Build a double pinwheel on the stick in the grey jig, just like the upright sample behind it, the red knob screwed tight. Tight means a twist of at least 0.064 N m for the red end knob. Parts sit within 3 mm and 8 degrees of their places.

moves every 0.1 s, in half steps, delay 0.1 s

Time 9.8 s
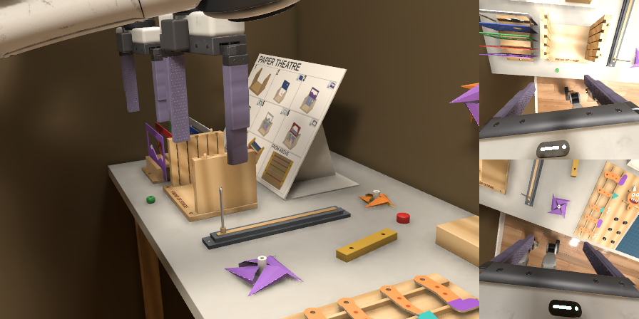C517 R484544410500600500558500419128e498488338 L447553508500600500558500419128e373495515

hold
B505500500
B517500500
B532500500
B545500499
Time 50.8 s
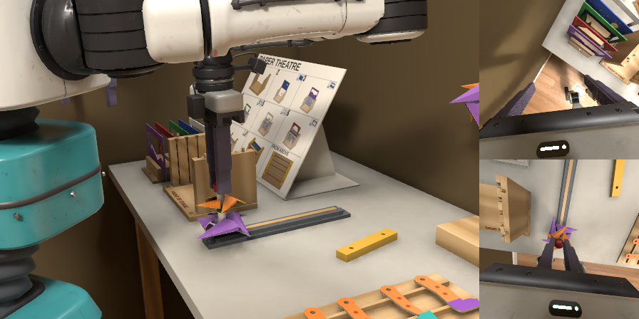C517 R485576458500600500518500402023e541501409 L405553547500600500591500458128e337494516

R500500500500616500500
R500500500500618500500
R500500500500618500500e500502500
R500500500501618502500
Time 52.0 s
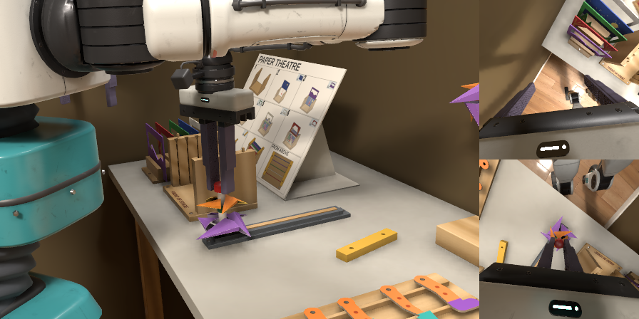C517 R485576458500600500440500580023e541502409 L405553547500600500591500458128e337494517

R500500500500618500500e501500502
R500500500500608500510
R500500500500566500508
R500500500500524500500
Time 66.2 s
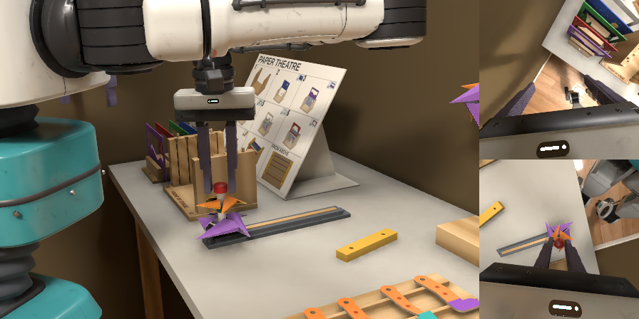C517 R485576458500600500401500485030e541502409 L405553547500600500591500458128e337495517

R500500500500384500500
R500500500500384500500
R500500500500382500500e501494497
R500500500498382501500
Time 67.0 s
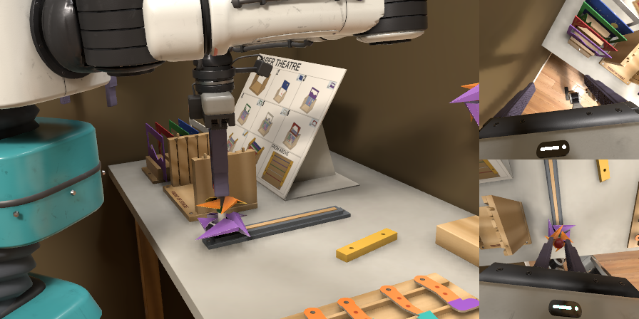C517 R485576458500600500525500403030e541501409 L405553547500600500591500458128e337495517

R500500500500382500500
R500500500500382500500e500496500
R500500500500382500500
R500500500500392500485
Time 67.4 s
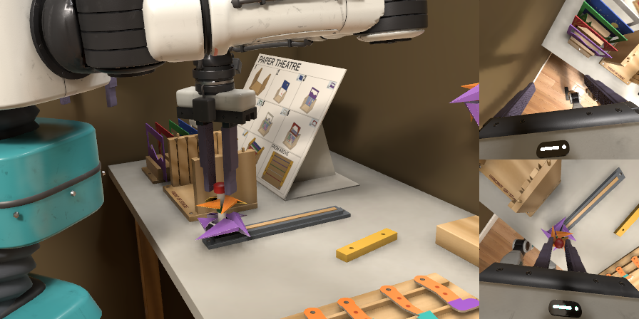C517 R485577458500600500592500460030e541500409 L405553547500600500591500458128e337495517

R500500500500434500500
R500500500500476500500
hold
R500500500
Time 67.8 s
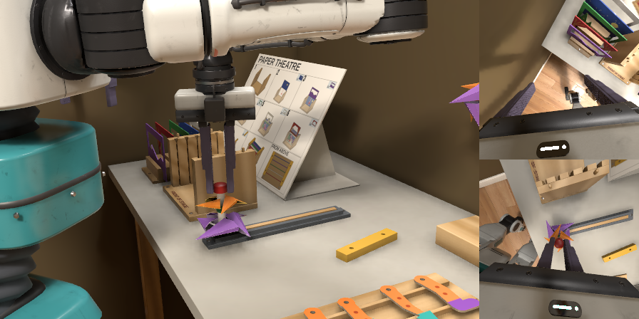C517 R485576458500600500600500500023e541501409 L405553547500600500591500458128e337495517

hold
hold
R500500500500500500490
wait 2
R500500500500548500500e500494500
R500500500500596500500
R500500500500612500500
R500500500500614500500
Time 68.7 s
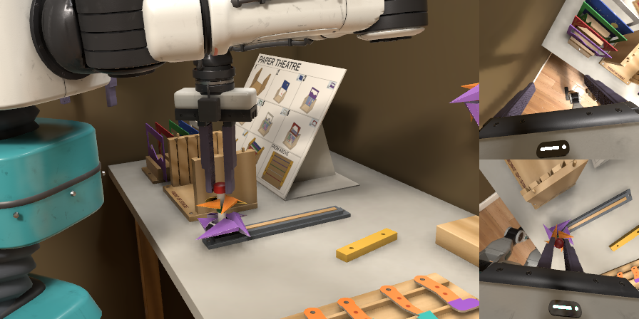C517 R485576458500600500594500465023e541500409 L405553547500600500591500458128e337495517

R500500500500614500500e500498500
R500500500500612500500
R500500500500612500500
R500500500500612500500
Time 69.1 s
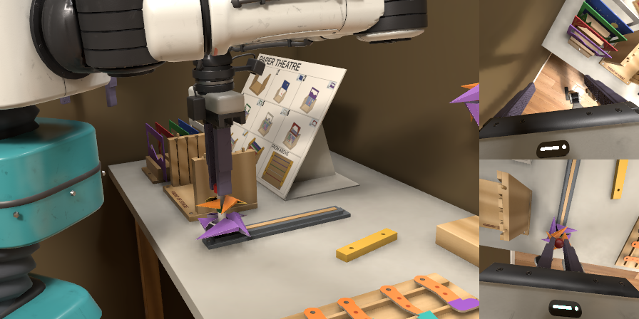C517 R485576458500600500524500403023e541501409 L405553547500600500591500458128e337495517

R500500500500614500500e500500500
R500500500500614500500
R500500500500612500500
R500500500500612500500
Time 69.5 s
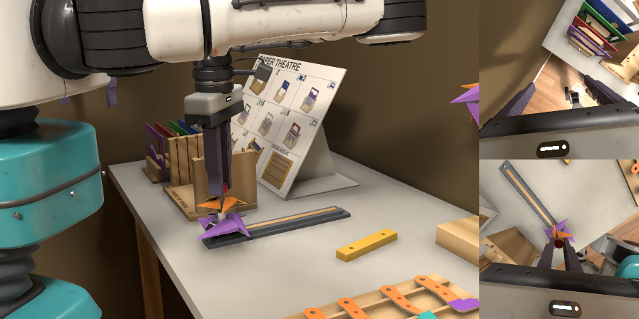C517 R485576458500600500451500413023e541501409 L405553547500600500591500458128e337495517

R500500500500614500500e502498496
R500500500500614500500
R500500500500612500500
R500500500500612500500
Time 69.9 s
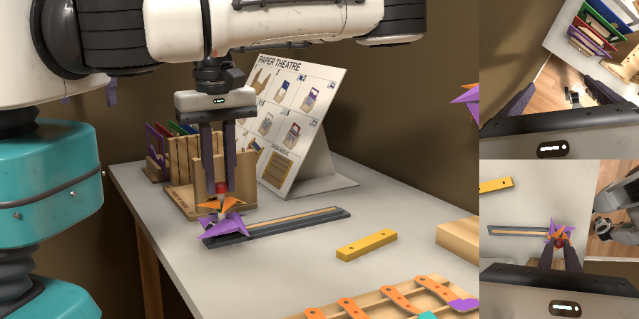C517 R485576458500600500402500481023e541502409 L405553547500600500591500458128e337495517

R500500500500614500500e500496496
R500500500500614500500
R500500500500612500500
R500500500500612500500
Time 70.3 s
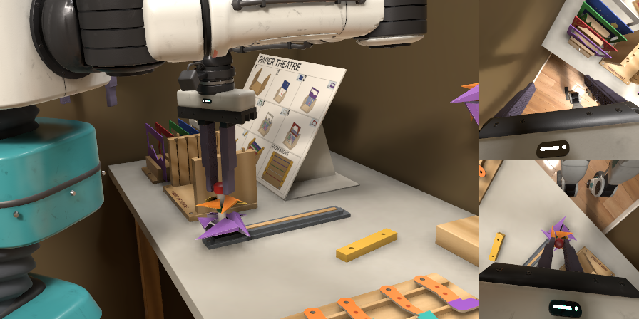C517 R485576458500600500422500562023e541502409 L405553547500600500591500458128e337495517

R500500500500614500500
R500500500500606500500e502498499
R500500500500568500500
hold
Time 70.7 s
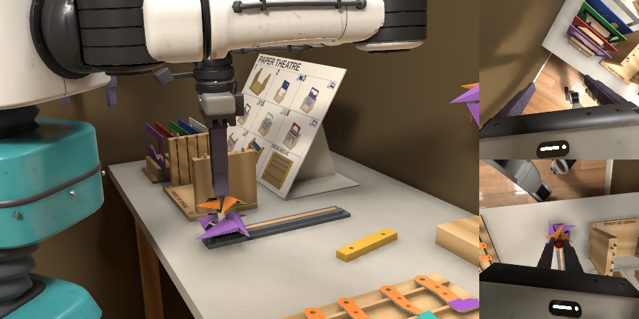C517 R485577458500600500493500600023e541503409 L405553547500600500591500458128e337495517

hold
hold
R500500500500504500522
hold
R500500500500502500500
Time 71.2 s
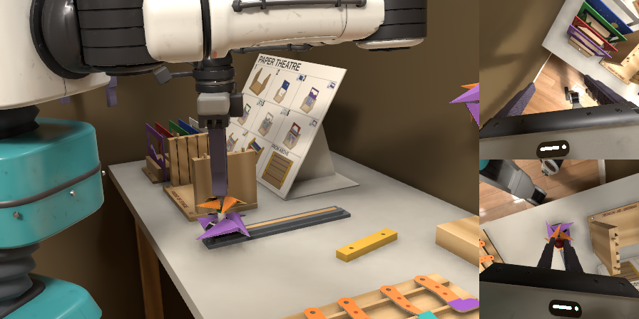C517 R485577458500600500503500600023e541503409 L405553547500600500591500458128e337495517

hold
hold
hold
R500490500
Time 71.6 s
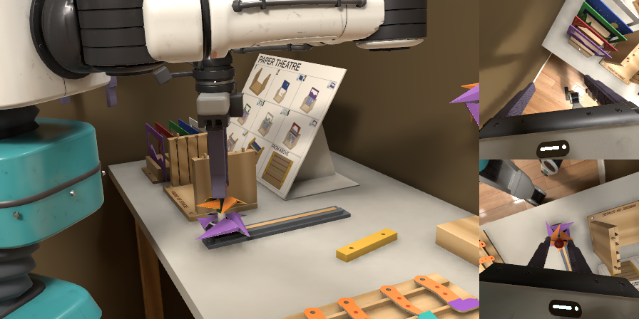C517 R485577458500600500504500600045e541503409 L405553547500600500591500458128e337495517

R500472500
R499444498
R499416494
R496408481
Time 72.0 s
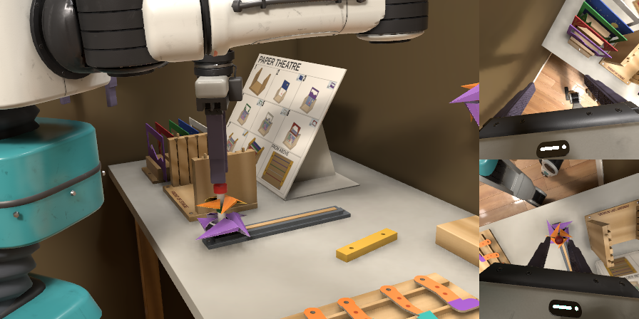C517 R485567458500600500504500600045e541500408 L405553547500600500591500458128e337495517

R490418467
R489442460
R489472465
R493492476
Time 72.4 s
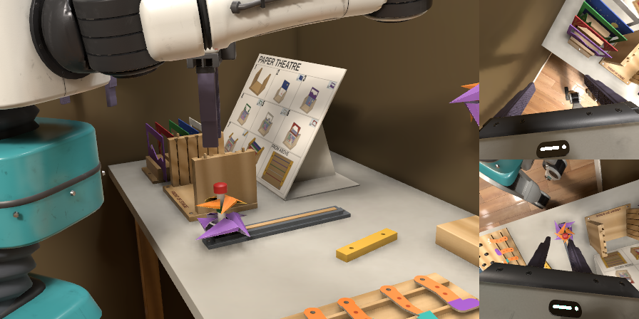C517 R483552451500600501504499600045e541493405 L405553547500600500591500458128e337495517

hold
R499500498
hold
hold
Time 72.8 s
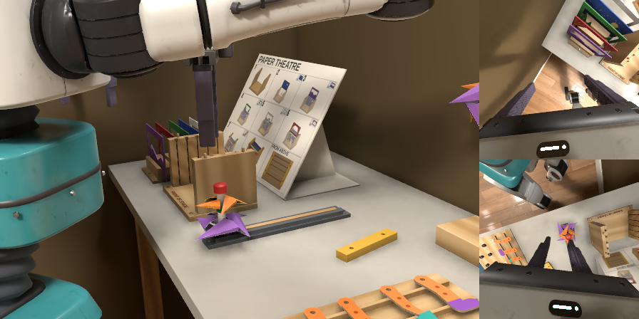C517 R482551449500600500504500600045e542493404 L405553547500600500591500458128e337495517

hold
hold
hold
hold
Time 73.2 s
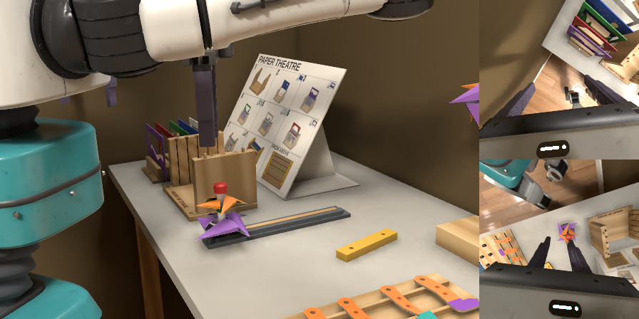C517 R482551449500600500504500600045e541493404 L405553547500600500591500458128e337495517

hold
hold
hold
hold
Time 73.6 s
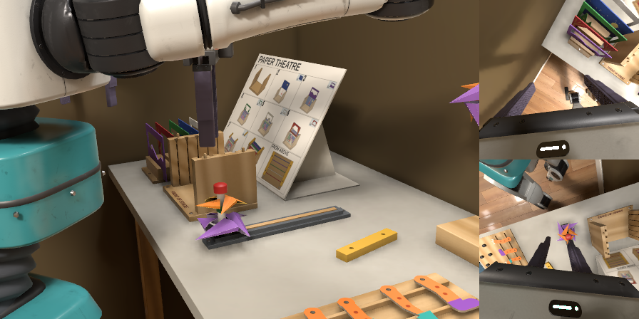C517 R482551449500600500504500600045e541493404 L405553547500600500591500458128e337495517

done
